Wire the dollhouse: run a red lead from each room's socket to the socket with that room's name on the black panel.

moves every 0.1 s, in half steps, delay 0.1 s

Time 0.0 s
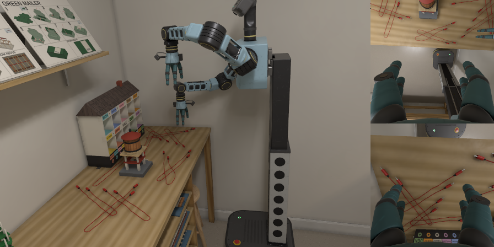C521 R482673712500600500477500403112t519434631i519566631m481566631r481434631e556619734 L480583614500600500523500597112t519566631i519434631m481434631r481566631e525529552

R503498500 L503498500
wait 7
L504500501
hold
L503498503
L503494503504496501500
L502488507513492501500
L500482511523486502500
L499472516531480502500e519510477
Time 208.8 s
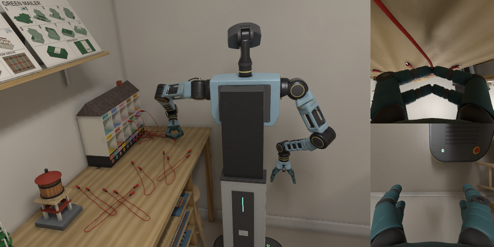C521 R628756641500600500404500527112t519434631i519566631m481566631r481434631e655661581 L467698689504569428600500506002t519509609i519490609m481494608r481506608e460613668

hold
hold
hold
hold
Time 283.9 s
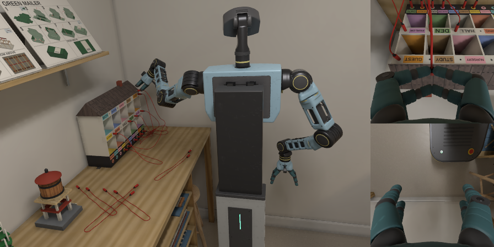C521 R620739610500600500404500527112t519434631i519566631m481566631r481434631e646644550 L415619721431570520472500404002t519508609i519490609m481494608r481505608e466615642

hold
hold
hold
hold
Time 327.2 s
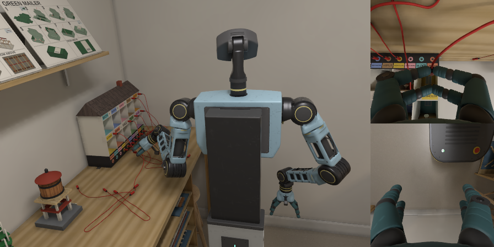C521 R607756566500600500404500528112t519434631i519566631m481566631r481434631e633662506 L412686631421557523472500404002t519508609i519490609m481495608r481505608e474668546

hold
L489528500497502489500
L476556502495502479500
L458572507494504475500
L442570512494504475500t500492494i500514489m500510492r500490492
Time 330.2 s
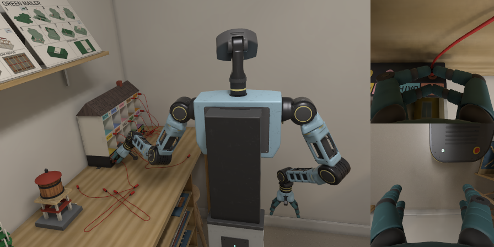C521 R607756566500600500404500528112t519434631i519566631m481566631r481434631e633662506 L380702640434572521469500405002t519508609i519490609m481495608r481505608e457660563

L486498503i500511491
Lt500491493i500513489m500511491r500490491
Lt500490492i500515487m500512489r500488489
Lt500489491i500517485m500514487r500486487
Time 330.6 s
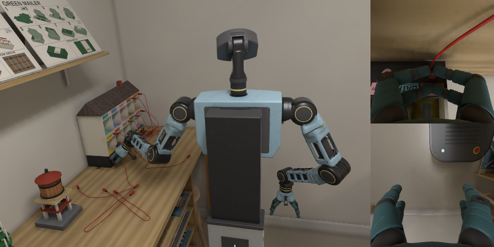C521 R607756566500600500404500528112t519434631i519566631m481566631r481434631e633662506 L379702640435573521469500405002t519508609i519490609m481495608r481505608e456659564

Lt500487489i500519483m500516485r500484485
Lt500486488i500520480m500517483r500483483
Lt500486487i500521479m500518482r500483482
L496498499503500508500t500484485i500523475m500520478r500481479
L496496499506500520500t500484484i500523474r500480478
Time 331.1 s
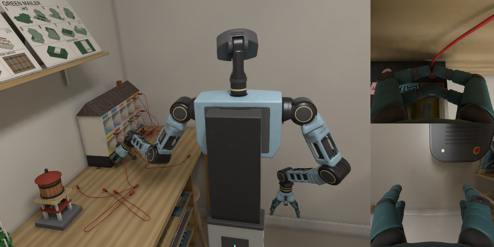C521 R607756566500600500404500528112t519434631i519566631m481566631r481434631e633662506 L379702640435573521469500405001t519508609i519490609m481495608r481505607e456659564

L496496499509500528500
L496494499511500535500
L494496500511500529500
L490498502
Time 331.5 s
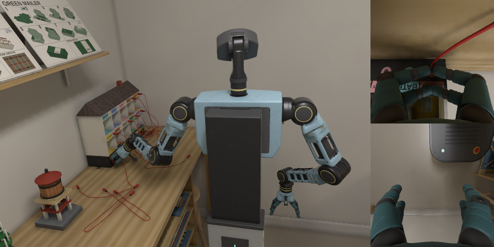C521 R608756566500600500404500528112t519434631i519566631m481566631r481434631e633662506 L378701640426563524469500405001t519508609i519490609m481495608r481504607e458661561

L486500503503500508500
L483500503
L482500502
L480500503
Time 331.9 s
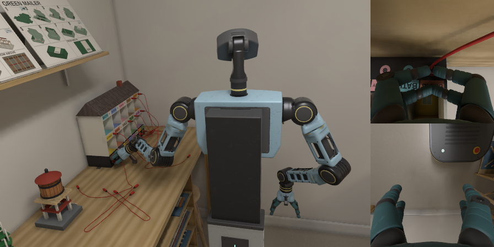C521 R608756566500600500404500528112t519434631i519566631m481566631r481434631e633662506 L378701641421556525470500405001t519508608i519490609m481495608r481504607e459661561

L479500505
L479500505
L480498503
hold
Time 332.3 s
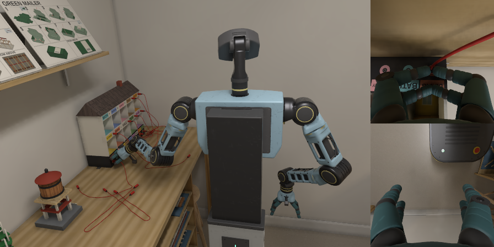C521 R608757565500600500404500528112t519434631i519566631m481566631r481434631e633662506 L378701641422557525469500405002t519508608i519490609m481495608r481504607e458661561

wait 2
L493496502
L503494497t500484486i500523475
L506494497t500489490i500518482m500514485r500486485
Lt500500497i500505494m500500496r500500496
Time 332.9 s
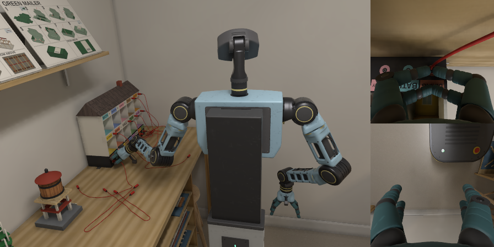C521 R608756566500600500404500528112t519434631i519566631m481566631r481434631e633662506 L378701641421556525469500405002t519508608i519490609m481495608r481504607e458661561

Lt500508501i500494500m500489501r500511502
Lt500510501i500492500m500488502r500512502
Lt500510503i500491502
Lt500504501i500495501
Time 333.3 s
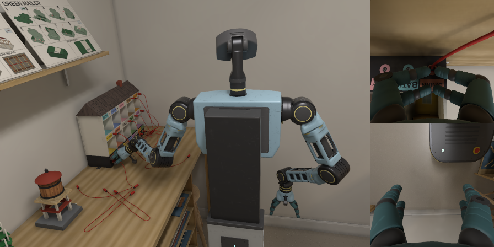C521 R607756566500600500404500528112t519434631i519566631m481566631r481434631e633662506 L378701640421556525470500405010t519514608i519487608m481489608r481511608e459662560

hold
L504498498t500499500m500499500
L521488492500498497500
L542478485498498496500
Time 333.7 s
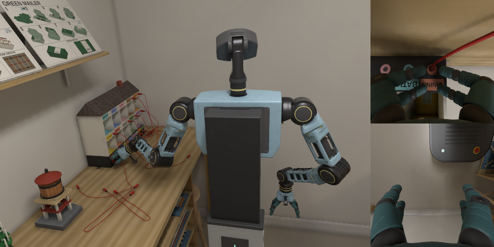C521 R607756566500600500404500528112t519434631i519566631m481566631r481434631e633662506 L378701640421556525470500405019t519518609i519483609m481483609r481517609e459662560

L571468477497496492500
L594464470497496489500
L609468466495496487500
L609476466495496487500
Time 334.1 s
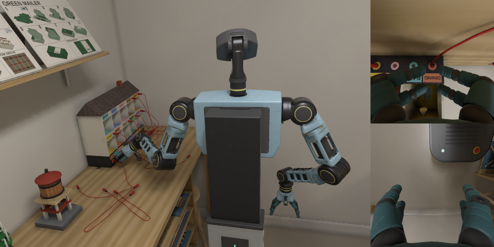C521 R607756566500600500404500528112t519434631i519566631m481566631r481434631e633662506 L388697638423559523471500404018t519517609i519483609m481483609r481517609e463664556

L580486474497496492500
L543492486
hold
hold
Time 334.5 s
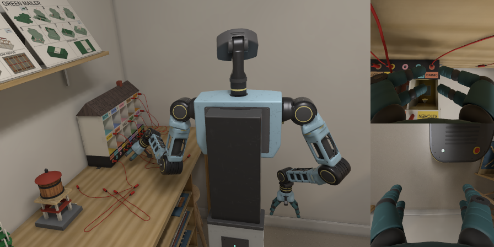C521 R607756566500600500404500528112t519434631i519566631m481566631r481434631e633662506 L402694633426564521473500404018t519517609i519483609m481483609r481517609e470667551

hold
hold
hold
L483492484500506500500t500501500i500499500m500498500r500502500
L461486469500510497500
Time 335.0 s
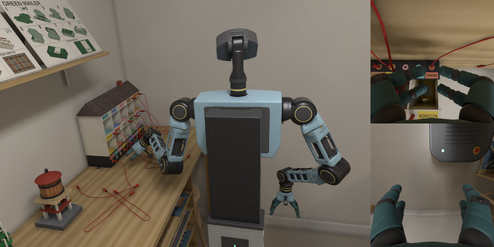C521 R607756566500600500404500528112t519434631i519566631m481566631r481434631e633662506 L402694633426564521473500404018t519517609i519483609m481483609r481517609e470667551

L431478448500516497500
L412474433500518497500
L400474425500518497500
L396476421500518497500
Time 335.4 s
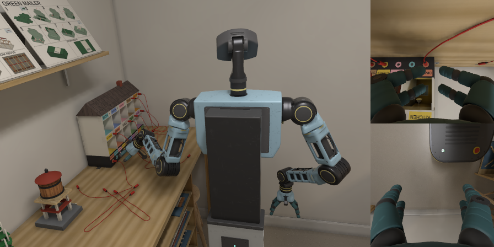C521 R607756566500600500404500528112t519434631i519566631m481566631r481434631e633662506 L394691627429565526466500406020t519518609i519482609m481481609r481518609e465665544

L393480421499516499500
L393482421499516499500
L393486421499516499500
L394490420499516499500e452456458
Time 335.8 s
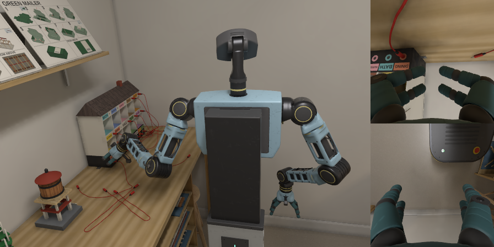C521 R607756566500600500404500528112t519434631i519566631m481566631r481434631e633662506 L376688614433566532457500410020t519518609i519482609m481481609r481519609e456660534

L394496420499514499500e454454465
L396502421499516499500e452452472
L397512420500516497500
L399518421500516497500
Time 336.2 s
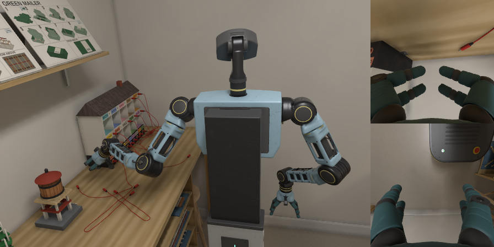C521 R607756566500600500404500528112t519434631i519566631m481566631r481434631e633662506 L358688601437568538449500414020t519518609i519482609m481481609r481519609e448652527

L409526430499516499500
L422532440499514499500
L445532456499512499500
L464528469499508499500
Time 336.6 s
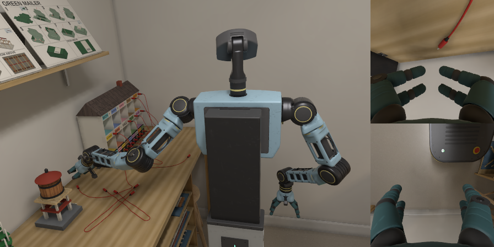C521 R607756566500600500404500528112t519434631i519566631m481566631r481434631e633662506 L342692590442569544440501420020t519518609i519482609m481481609r481519609e439643527

L483518484
L494510492
hold
hold
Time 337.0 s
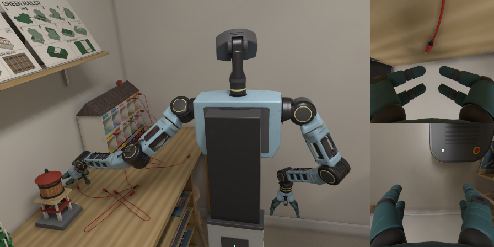C521 R607756566500600500404500528112t519434631i519566631m481566631r481434631e633662506 L337695586444569545438501422020t519518609i519482609m481481609r481519609e437641530

hold
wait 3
L503500503500502500500
hold
hold
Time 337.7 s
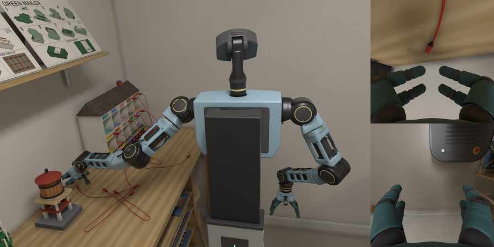C521 R607756566500600500404500528112t519434631i519566631m481566631r481434631e633662506 L338696586444570545437501422020t519518609i519482609m481481609r481519609e437641530

hold
hold
L503526497499496501500
L503550497499492501500
L504564498499490501500
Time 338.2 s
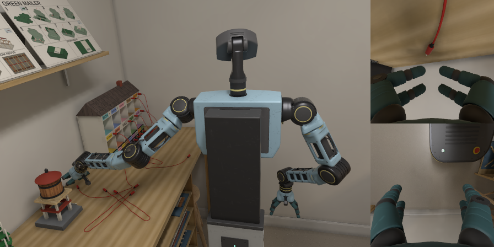C521 R607756566500600500404500528112t519434631i519566631m481566631r481434631e633662506 L338698586444570545438500422020t519518609i519482609m481481609r481519609e437641531

L503556500
L503540500500494500500
L501526499
L501512499
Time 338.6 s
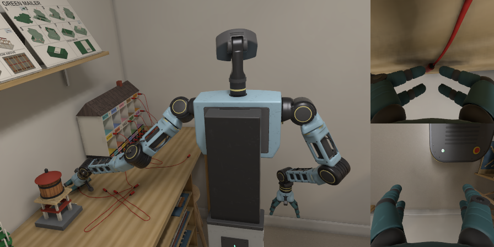C521 R607756566500600500404500528112t519434631i519566631m481566631r481434631e633662506 L338707586442569542441500419020t519518609i519482609m481481609r481519609e437644535

hold
hold
Lt500495500i500505500m500505500r500495500
hold
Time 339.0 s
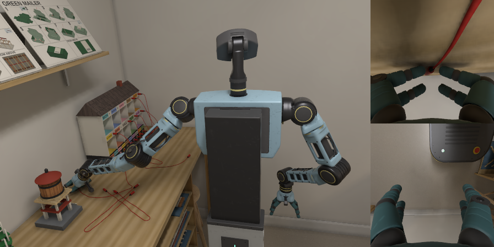C521 R607756566500600500404500528112t519434631i519566631m481566631r481434631e633662506 L338708586442569542442500419020t519518609i519482609m481481609r481519609e437644537

Lt500495500m500505500r500495500
Lt500495500i500505500m500505500r500495500
Lt500495500i500505500m500505500r500495500
Lt500495500m500505500r500495500
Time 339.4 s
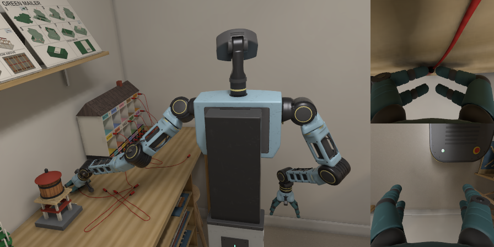C521 R607756566500600500404500528112t519434631i519566631m481566631r481434631e633662506 L338708586442570542442500419008t519512609i519487609m481487609r481513609e437644537

Lt500495500i500505500m500505500r500495500
Lt500495500i500504500m500505500r500495500
Lt500501500i500499500m500505500r500495500
Lt500499499i500502499m500501499r500499499
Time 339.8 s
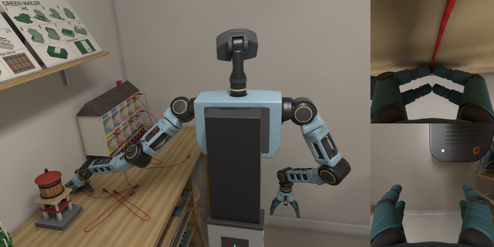C521 R607756566500600500404500528112t519434631i519566631m481566631r481434631e633662506 L338708586442570542442500419002t519508610i519490610m481492609r481507609e437644537

Lt500497497i500506496m500504496r500496496
Lt500494496i500509494m500507493r500493493
Li500510493
L501492499m500507494
L501484499m500507495
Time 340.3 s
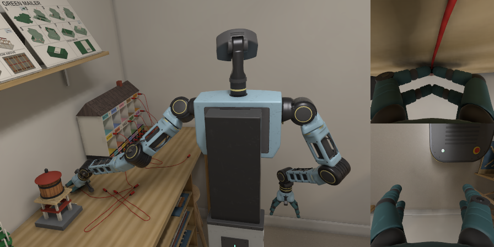C521 R607756566500600500404500528112t519434631i519566631m481566631r481434631e633662506 L338708586442570542442500419002t519508609i519490609m481494607r481505607e437644537

L501468499i500509494m500505496r500495496
L503456500t500496498i500506497m500502499r500498499
L503448500t500497498i500505497
L503452500
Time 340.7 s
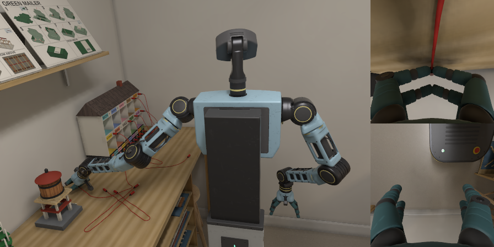C521 R607756566500600500404500528112t519434631i519566631m481566631r481434631e633662506 L338704586442570542442500419002t519508609i519490609m481494607r481506607e437644534

L503466500
L501480499
hold
hold
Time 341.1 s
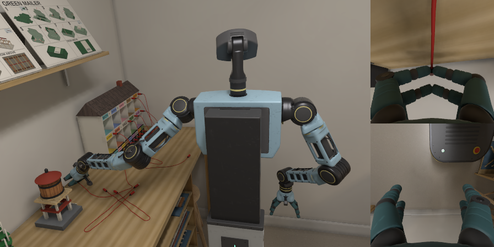C521 R607756566500600500404500528112t519434631i519566631m481566631r481434631e633662506 L338698586442570542442500419002t519508609i519490609m481494608r481506608e437642531

hold
L529498492
L552498483e540522452
L553498481
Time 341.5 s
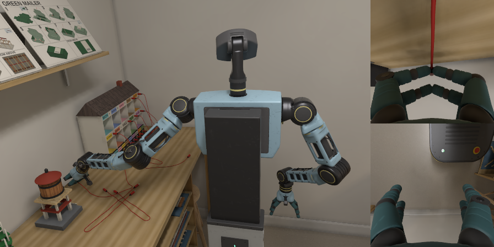C521 R607756566500600500404500528112t519434631i519566631m481566631r481434631e633662506 L338698586442570542442500419002t519508609i519490609m481494608r481506608e438642530

Lt500496498i500506496m500503498r500497498
Lt500496497i500507495m500504497r500496497
Lt500497498i500505496m500502498r500498498
hold
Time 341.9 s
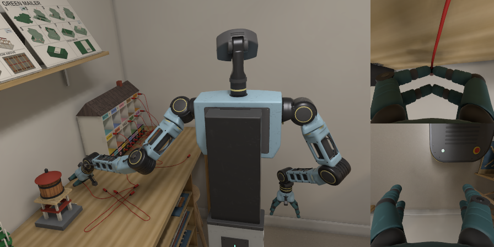C521 R607756565500600500404500528112t519434631i519566631m481566631r481434631e633662506 L345698583441569542442500419002t519508609i519490609m481494608r481506608e443645524

Lr500498499
hold
L514492502t500495497i500508495m500505497r500495497
L531482508500498500500t500493495i500511492m500508494r500492494
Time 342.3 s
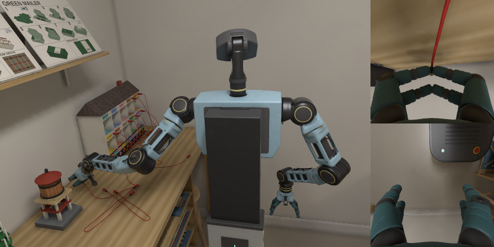C521 R607756566500600500404500528112t519434631i519566631m481566631r481434631e633662506 L345698584442570542442500419002t519508609i519490609m481494608r481506608e443645524

L556466520500494500500
L579450533500492500500i500512491m500508494r500492494
L593438547500490500500t500491493i500514489m500510492r500490492
L599434555500490500500t500490492i500516487m500512490r500489490
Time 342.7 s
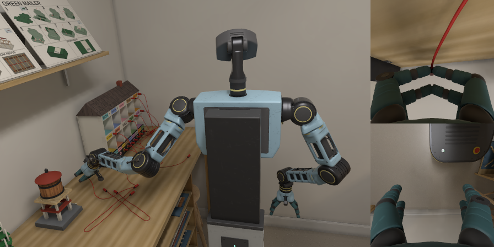C521 R607756566500600500404500528112t519434631i519566631m481566631r481434631e633662506 L354692587440570540444500417002t519508609i519490609m481494607r481505607e447647520

L597434564501490501500t500489490i500517484m500513488r500487488e536530506
L594434569501492501500t500487489i500519482m500515486r500485486e526530519
L591434575500492500500t500486488i500520480m500516485r500484485
L589434581500492500500t500486487i500521479m500517484r500483484
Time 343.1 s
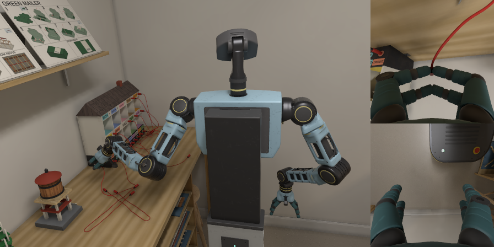C521 R607756566500600500404500528112t519434631i519566631m481566631r481434631e633662506 L370682597438569537449499414002t519508609i519490609m481495607r481505607e453652520

L586436584501492499500m500517483
L583438587501492499500
L578438590501492499500
L575438593500492500500
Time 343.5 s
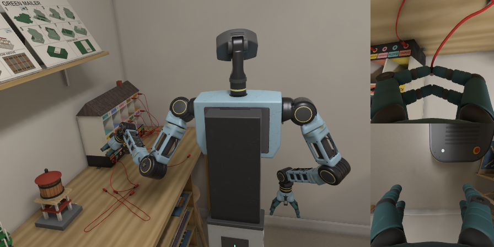C521 R607756566500600500404500528112t519434631i519566631m481566631r481434631e633662506 L383671611436569533453500412001t519508609i519490609m481495607r481504607e453655527

L571440597500492500500t500486488i500520481m500516485r500485485
L569442598500492500500t500489491i500517486m500512490r500488490
L565444603500490500500t500492493i500513490m500509493r500492493
L560446606501490499500t500492494m500508494r500492494
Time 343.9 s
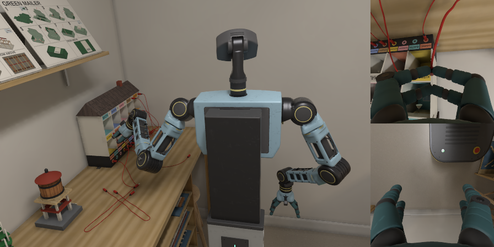C521 R607756566500600500404500528112t519434631i519566631m481566631r481434631e633662506 L395662627435569530458499409001t519508609i519490609m481495607r481505607e448655541

L553448610501490499500i500512491
L546450612501490499500i500513490
L536456616500490500500t500490492i500515488m500511491r500489491
L525462620500490500500t500489491i500517486m500512489r500487489
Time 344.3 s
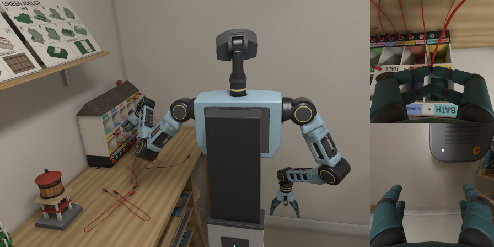C521 R607756566500600500404500528112t519434631i519566631m481566631r481434631e633662506 L404654646433570526464499407002t519508609i519490609m481495607r481505607e443651561

L509472616500490500500t500488490i500518484m500514487r500486487
L493482606503490500500t500487488i500520481m500516485r500484485
L483492585503492500500t500486487i500521479m500517483r500483483
L481500561
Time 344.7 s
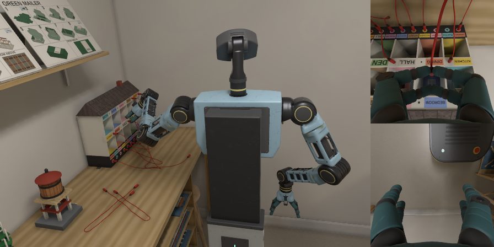C521 R607756566500600500404500528112t519434631i519566631m481566631r481434631e633662506 L404650665431569520471499404001t519508609i519490609m481495607r481505607e444641581

L484502537503498500500
hold
hold
Lt500488489i500519483m500514487r500486487
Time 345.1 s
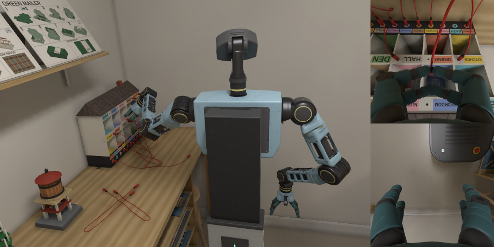C521 R607756566500600500404500528112t519434631i519566631m481566631r481434631e633662506 L402650672430569519473500404001t519508609i519490609m481495607r481504607e446637589

Lt500490492i500515488m500511491r500490491
Lt500492494i500512491m500507494r500493494
hold
hold
hold
L501498496
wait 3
L494520503499500499500
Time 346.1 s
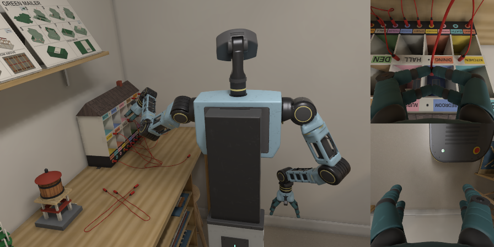C521 R607756566500600500404500528112t519434631i519566631m481566631r481434631e633662506 L402650672431569520473500404002t519508609i519490610m481495608r481505607e446637589

L487542507500502497500
L478558515498502496500
L471558516i500513490m500509493r500491493
L468548516500502497500t500490492i500515488m500511491r500489491
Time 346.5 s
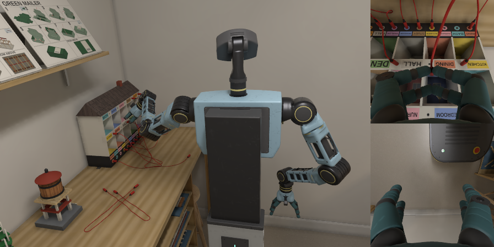C521 R607756566500600500404500528112t519434631i519566631m481566631r481434631e633662506 L400656673432570520472500404002t519508609i519490610m481495608r481505607e447638589

L469536515500502497500t500489491i500517486m500513489r500487489
L476522511t500488490i500518484m500514487r500486487
L482512508t500487488i500520481m500516485r500484485
L486504503t500486487i500521479m500517483r500483483
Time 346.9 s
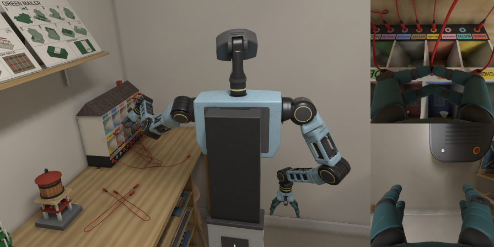C521 R607756566500600500404500528112t519434631i519566631m481566631r481434631e633662506 L394663676433572520471500404001t519508609i519490610m481495607r481505607e448636591

L489500500t500488490i500519483m500514487r500486487
L489496500t500490492i500515487m500511490r500490491
L489498500t500492494i500512491m500508494r500493494
L487498502
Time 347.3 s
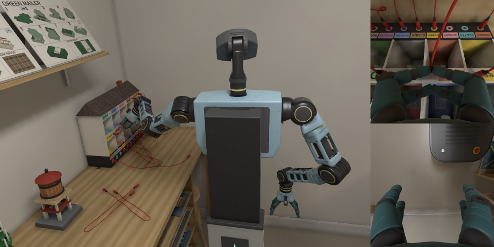C521 R607756566500600500404500528112t519434631i519566631m481566631r481434631e633662506 L392664677433572520471500404001t519508609i519490610m481495607r481505607e448635592

L487498502
L487496502
L484498502t500491493i500514489m500510492r500490492
Lt500490492i500516487m500512490r500488490
